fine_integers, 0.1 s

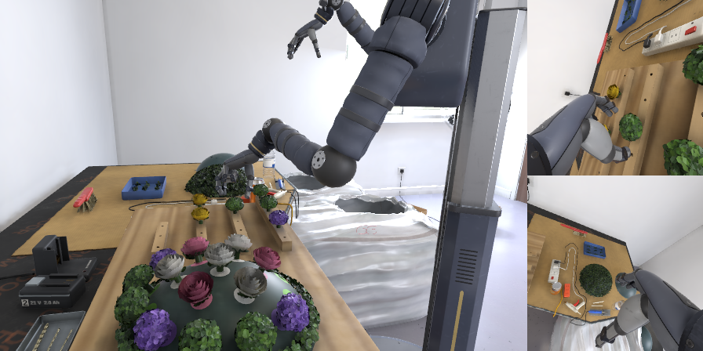R 456 -394 603, 0 0 -100, 100 0 0, 96, tips 15 -12 123, 21 106 124, 4 106 125, -13 107 122, -28 104 102. L 520 107 167, 1 36 -93, -100 3 0, 68, tips 15 -5 124, 24 -88 125, 6 -88 125, -10 -40 66, -22 -39 59. Base. Camera 71 1004 471, 36 -90 -24, -93 -37 1
45641,-39359,60308,-22198,-22222,10,9600,1493,-1202,12307,2112,10564,12424,394,10632,12533,-1255,10667,12163,-2814,10435,10223,51975,10688,16702,-19893,20481,3747,6794,1501,-511,12428,2400,-8789,12504,597,-8820,12542,-999,-4042,6625,-2157,-3946,5944,0,0,0

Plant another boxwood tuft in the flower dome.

45572,-39336,60349,-22198,-22228,-1,9600,1492,-1200,12307,2112,10562,12425,393,10631,12533,-1256,10666,12164,-2815,10434,10224,52175,10199,16287,-19931,20497,3661,6831,1507,-519,12431,2397,-8808,12503,593,-8838,12544,-1005,-4039,6541,-2134,-3948,5957,1,3,1
